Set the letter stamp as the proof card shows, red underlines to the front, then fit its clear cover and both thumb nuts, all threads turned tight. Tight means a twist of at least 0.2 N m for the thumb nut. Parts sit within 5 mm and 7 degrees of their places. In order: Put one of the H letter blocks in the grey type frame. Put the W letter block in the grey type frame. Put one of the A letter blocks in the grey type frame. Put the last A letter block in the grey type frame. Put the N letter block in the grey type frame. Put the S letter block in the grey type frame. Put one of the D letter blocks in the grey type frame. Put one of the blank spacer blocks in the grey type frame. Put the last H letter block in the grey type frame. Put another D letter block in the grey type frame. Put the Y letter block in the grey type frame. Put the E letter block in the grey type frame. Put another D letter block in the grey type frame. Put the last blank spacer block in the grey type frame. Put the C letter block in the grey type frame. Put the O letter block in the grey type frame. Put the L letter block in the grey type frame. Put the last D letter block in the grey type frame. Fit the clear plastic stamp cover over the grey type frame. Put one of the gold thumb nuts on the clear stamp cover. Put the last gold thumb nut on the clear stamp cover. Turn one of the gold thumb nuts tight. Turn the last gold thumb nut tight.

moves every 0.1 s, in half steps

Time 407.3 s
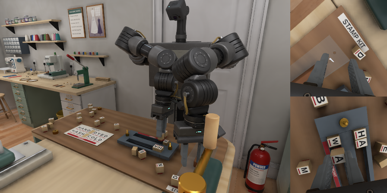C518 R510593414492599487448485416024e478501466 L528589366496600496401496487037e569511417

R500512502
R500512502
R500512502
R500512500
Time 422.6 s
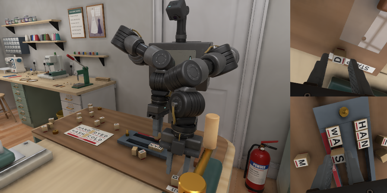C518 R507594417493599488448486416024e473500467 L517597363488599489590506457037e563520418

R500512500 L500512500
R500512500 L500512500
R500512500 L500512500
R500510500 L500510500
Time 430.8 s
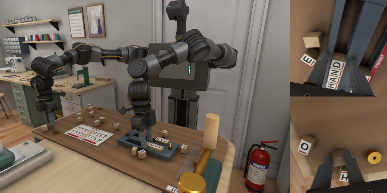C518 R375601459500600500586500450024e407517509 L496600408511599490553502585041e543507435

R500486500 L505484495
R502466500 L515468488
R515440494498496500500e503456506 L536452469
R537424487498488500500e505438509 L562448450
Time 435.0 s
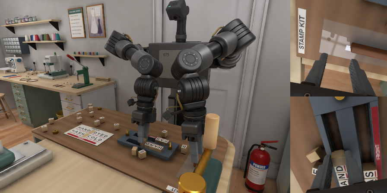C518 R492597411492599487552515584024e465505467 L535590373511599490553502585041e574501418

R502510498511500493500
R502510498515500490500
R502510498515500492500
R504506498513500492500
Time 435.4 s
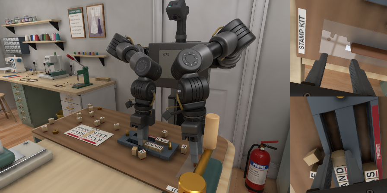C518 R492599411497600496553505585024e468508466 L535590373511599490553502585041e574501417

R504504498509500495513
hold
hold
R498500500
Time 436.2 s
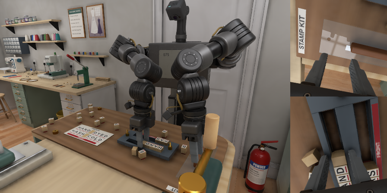C518 R492600410500600500552500585037e471510465 L535590373511599490553502585041e574501418

R485470506500490500500
R459454513500474500500
R432446523500456500500
R401456533500438500500e425438540
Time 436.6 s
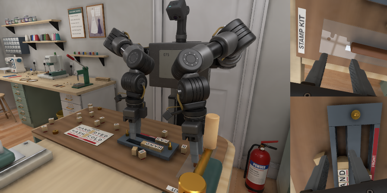C518 R483591413500600500532500595037e464502468 L535590373511599490553502585041e574501418

R384474539500428500500
R376488542500424502500e411468548
R376492542500420502500e407488548
R376494540500420502500e410500550
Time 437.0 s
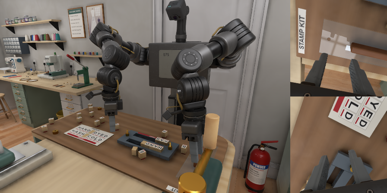C518 R458588422499600499478500597037e446495478 L535590373511599490553502585041e574501417

R376494540500420502500e416504551
R378496542500422502500e424508550
R378498540500422502500e428510552
R378500540500422502500e438508550
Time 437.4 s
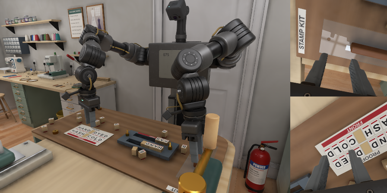C518 R435587429498600498435500576037e430496489 L535590373511599490553502585041e574501418

R378500540500420502500e444512548
R380502542501420504500e449518543
R376502542501420504500e453520542
R379506544501420504500e459520540
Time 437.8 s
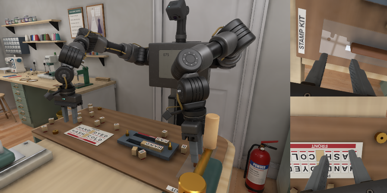C518 R407588439498600497403498523037e419499499 L535590373511599490553503585041e574501417

R379506546502420504500e466520535
R379508546502420504500e471524528
R380510542501422504500e478530517
R392520534501428504500e486538504
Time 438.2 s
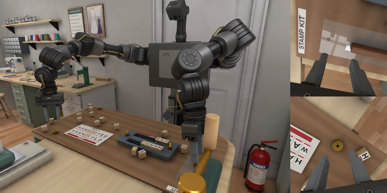C518 R383590448497600497405496469037e413504504 L535590373511599490553503585041e574501417

R409530526501440504500e496546488
R434530517501456504500e502542484
R457522510501472504500e506536483
R482510502500486502500
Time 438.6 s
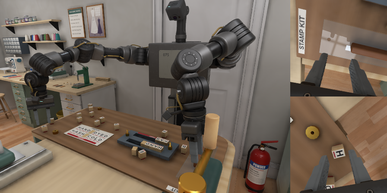C518 R370595451496600496417495444037e413513502 L535590373511599490553502585041e574501417

R496502501
hold
R500500500
hold
hold
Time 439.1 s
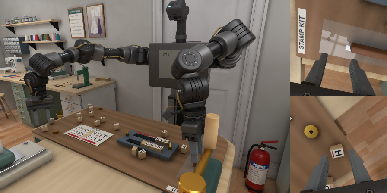C518 R370595451496600496418495444037e413514501 L535590373511599490553503585041e574501418

R502510502
R502520502
R500526502500502500500
R498520500
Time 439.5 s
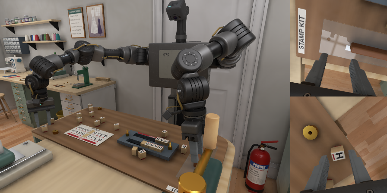C518 R370599451496600496417495444037e412516501 L535590373511599490553503585041e574501418

R500514500
R502510500
hold
R500502500500500500484
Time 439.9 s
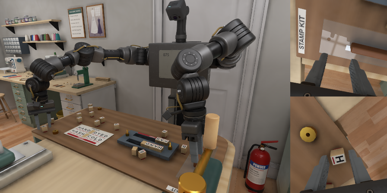C518 R371601451496600497417495444037e412517501 L535590373511599490553502585041e574501418

hold
hold
hold
hold
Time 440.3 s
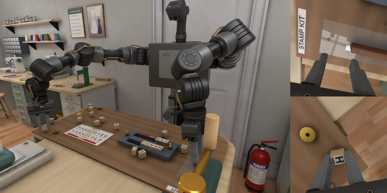C518 R370601451496600497417495444024e412517501 L535590373511599490553502585041e574501418

hold
R500496500500500500496
R500484500
R502468500
R514442498500498500500
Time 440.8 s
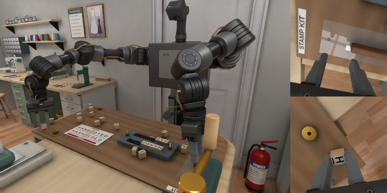C518 R371597451496600497417495444024e413516501 L535590373511599490553502585041e574501418

R532426496500496500500
R563430486498494500500
R592450480498492502500
R613472473498490502500
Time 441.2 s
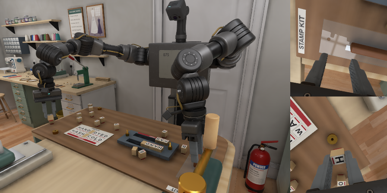C518 R385584448495600495420493440024e411504507 L535590373511599490553502585041e574501418

R623484472498488500500
R627492469498488500500
R629492469498488500500e520478481
R631494469498488500500e530472470
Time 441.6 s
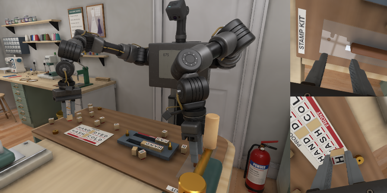C518 R410583442494600493425491434024e413500507 L535590373511599490553502585041e574501418

R633496469498488500500
R631498471498488500500
R629500471498488500500
R627500469498488500500
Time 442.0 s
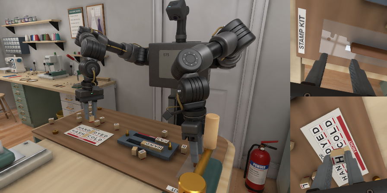C518 R437582435494599491431489428024e420497498 L535590373511599490553502585041e574501418

R629500469498488500500
R631502469498488502500
R631504469498488502500e577494438
R631506469498488502500e587486440
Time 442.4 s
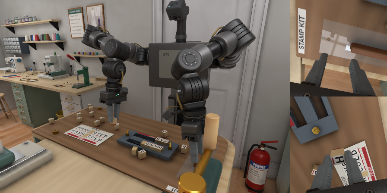C518 R463583429493599490438488423024e434496486 L535590373511599490553502585041e574501418

R629504469498488500500e594480447
R629508471498488502500e598490449
R625514472496488502500e597504451
R616528475496490502500
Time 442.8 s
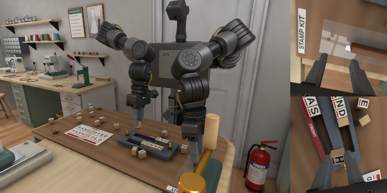C518 R490585423492599487445485418024e454494475 L535590373511599490553503585041e574500418

R596538477498492500500
R568536483498494500500
R543528490498496500500
R518514496
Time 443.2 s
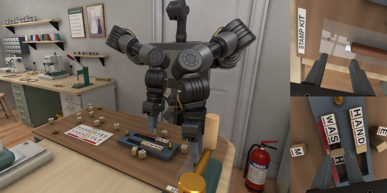C518 R502592420492599486448484416024e466500469 L535590373511599490553502585041e574501417

hold
hold
hold
hold
R500502500
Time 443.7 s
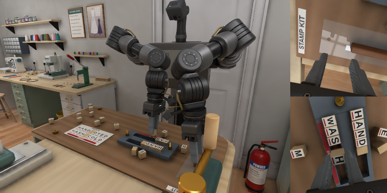C518 R503592419492599486448484416024e467500468 L535590373511599490553502585041e574501417

R502506500
R502510500
R502512500
R500512500
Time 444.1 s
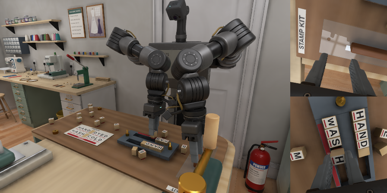C518 R503594419492599486448484416024e467501468 L535590373511599490553502585041e574501417

R500512500
R500512500
R500510500
R502510500
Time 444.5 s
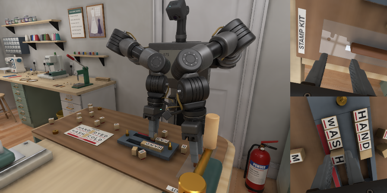C518 R503596419492599486448484416024e467503467 L535590373511599490553502585041e574501417

R502508502
R502506504
R502504502502500500500
R502506500506498497500
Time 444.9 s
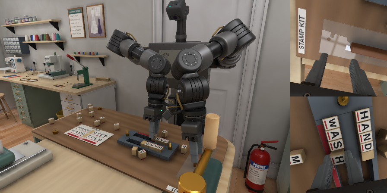C518 R503598419492599487448485416024e468504467 L535590373511599490553503585041e574501417

R504510498511498493500
R504512498515500490500
R504510498517500490500
R502506498513500492500
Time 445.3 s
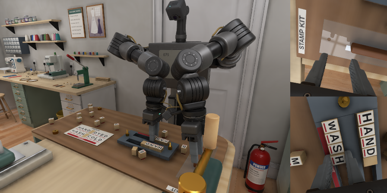C518 R504600419499600497448497415024e469507466 L535590373511599490553502585041e574501417

R502504498507500495513
R500502500
hold
R498500500500500500500
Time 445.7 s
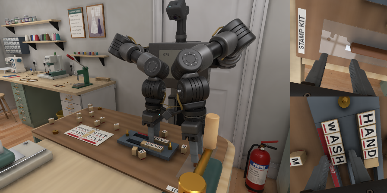C518 R504600419501600499448500415037e469508466 L535590373511599490553502585041e574501417

hold
hold
R500496500
R497482504500504500500
R485466512500508500500
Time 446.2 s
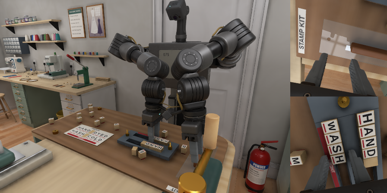C518 R504600419501600499448500415037e469507466 L535590373511599490553502585041e574501417

R460450531500520500500
R432446551500534500500
R404460571500548500500
R390482583502554500500e385468561
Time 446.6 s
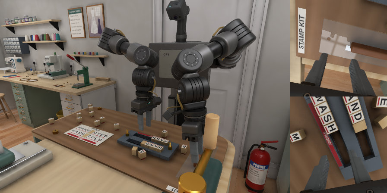C518 R491590428500600499430499429037e453501473 L535590373511599490553503585041e574501417

R384496588502558500500e388474569
R388502587502558500500e391488575
R398516582502554500500
R409528572502546500500
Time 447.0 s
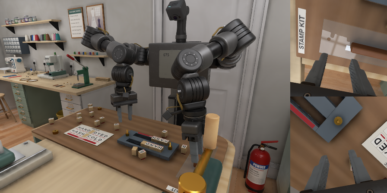C518 R471589443500600499410500457037e430498488 L535590373511599490553502585041e574501418

R434530553502532500500
R458524534502520502500
R482514514502510502500
hold
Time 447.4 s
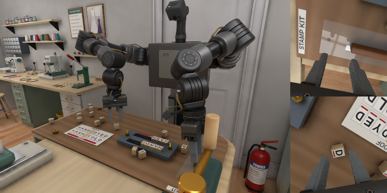C518 R459595453500600500403500477037e421502495 L535590373511599490553502585041e574501418

hold
hold
hold
R500512500
